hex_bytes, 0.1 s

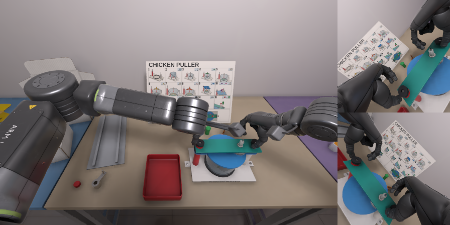R 274 396 316, -1 100 5, -34 -5 94, 40, tips 14 15 125, 24 70 125, 6 70 125, -10 40 66, -21 39 60. L 98 396 326, 2 100 5, -34 5 -94, 38, tips 13 -17 125, 24 -70 125, 6 -70 125, -10 -40 66, -21 -39 60. Base. Camera 546, 0 66 75, 100 0 0

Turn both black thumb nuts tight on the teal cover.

7B8837805800800800A7E8028168058008008008008008008008008008008008008487C7806800800800AB48047F2803800800800800800800800800800800800800800800800
